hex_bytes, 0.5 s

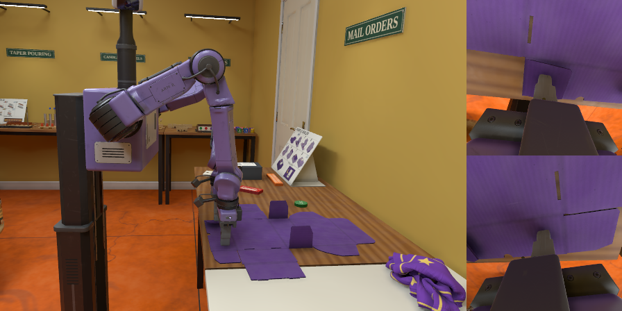R -8 486 1065, -2 99 12, 16 12 -98, 0. L -38 480 1250, 1 100 -9, 16 -9 -98, 0. Base. Camera 1306, 1 19 98, 100 -4 0

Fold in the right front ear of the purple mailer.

80DD2F7356477F57FDFFF8018118408317F37FEFFF800800800
